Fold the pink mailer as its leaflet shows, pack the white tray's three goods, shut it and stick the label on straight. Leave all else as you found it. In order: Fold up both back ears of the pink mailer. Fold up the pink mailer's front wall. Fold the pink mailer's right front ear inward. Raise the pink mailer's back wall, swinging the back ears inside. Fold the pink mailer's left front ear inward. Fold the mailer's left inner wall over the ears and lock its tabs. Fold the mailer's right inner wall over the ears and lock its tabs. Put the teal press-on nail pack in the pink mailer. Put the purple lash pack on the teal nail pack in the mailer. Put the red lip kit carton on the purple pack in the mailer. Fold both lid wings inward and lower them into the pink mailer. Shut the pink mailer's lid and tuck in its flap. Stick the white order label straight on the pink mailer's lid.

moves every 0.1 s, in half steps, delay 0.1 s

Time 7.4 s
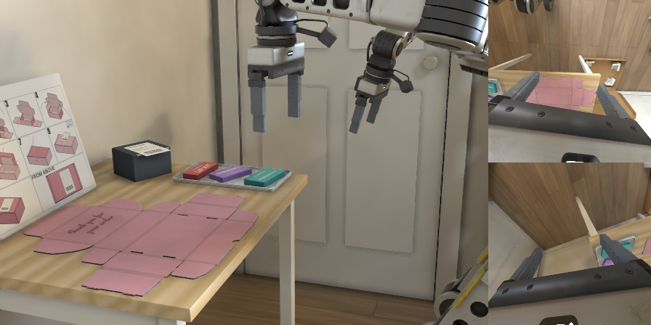C517 R573599637477596515448500415110e633524678 L512564501500600500448500415110e567518455

L502522501501494498500
L505538504503490497500e496534492
L507552511504486495500e491552492
L508564522505484494500e483564499
L510574537505484494500e479568503
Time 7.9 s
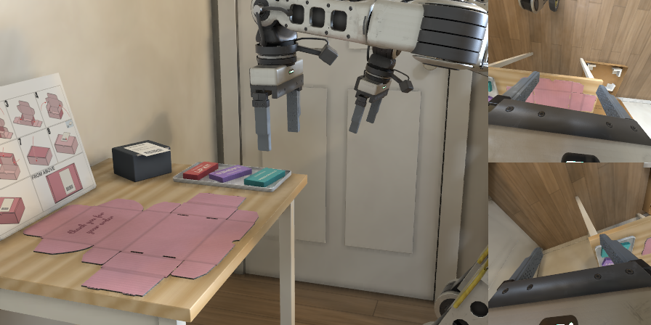C517 R573599636477596514448500415110e633524678 L513573503503600503455504411110e566524454

L515580554505486494500e473576514
L518582575505488494500e465580523
L521580593504492495500e458580538
L524568614503496500500e451574553
L531556628503500503500e449568564
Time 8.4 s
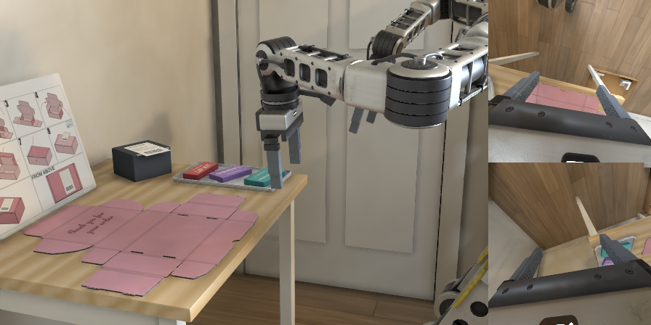C517 R573600636477596515448500415110e633524678 L518594522508599507465509407110e558545459

L537542636502504507500e446556577
R500502500 L543530638501506511500e445542587
L545516637503508515500e448528592
L547504628503512518500e453514594
L548496614503512521500e458502590
